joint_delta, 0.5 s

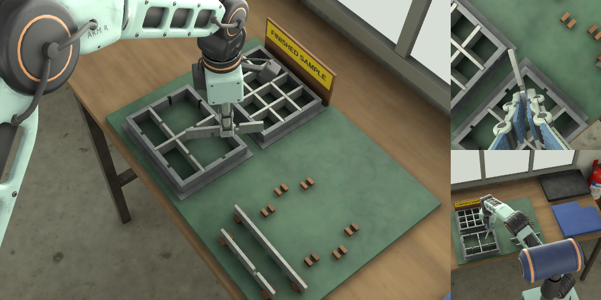R joints -33 50 -17 77 15 53 45, 594 221 104, 4 -1 -100, -53 -85 -1, 5. Torso joints 394. Base. Camera 214 -263 905, 35 45 -82, 79 -62 0

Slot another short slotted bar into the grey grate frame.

R442511553477450494402495
